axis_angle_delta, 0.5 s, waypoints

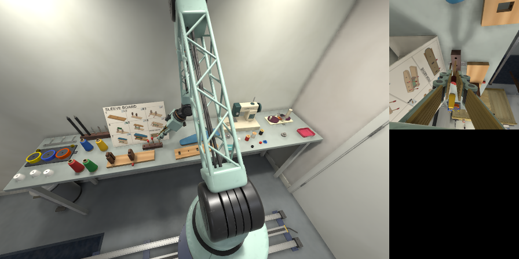R 641 -225 121, 50 39 -77, -62 78 -1, 13. Base. Camera 30 145 850, 44 -56 -70, -79 -61 0

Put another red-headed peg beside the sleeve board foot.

position: -0.6 9.6 0.7; rotation: -0.69 0.35 0.63 31.4; gripper: 0.0
base: 0.0 0.0 0.0
